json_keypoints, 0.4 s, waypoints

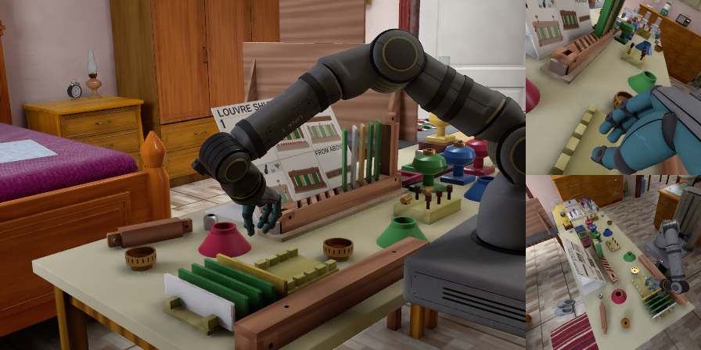R 438 242 111, 34 -13 -93, -18 -98 8, 14, tips 13 26 105, 20 52 105, 6 53 106. Base. Camera -262 1007 479, 64 -72 -25, -75 -66 -3
{"arm": {"points": [397.0, 258.1, 222.8, 440.6, 258.7, 109.7, 434.6, 225.6, 112.2], "thumb": [12.8, 26.1, 104.7], "index": [20.3, 52.0, 105.0], "middle": [5.6, 52.8, 105.5]}, "base": [0.0, 0.0, 0.000]}

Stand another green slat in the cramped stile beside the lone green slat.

{"arm": {"points": [402.0, 312.1, 197.0, 424.8, 326.5, 78.9, 422.2, 292.8, 79.1], "thumb": [12.1, 27.0, 104.6], "index": [20.3, 52.2, 105.0], "middle": [5.6, 51.9, 105.5]}, "base": [-0.1, -0.1, 0.000]}
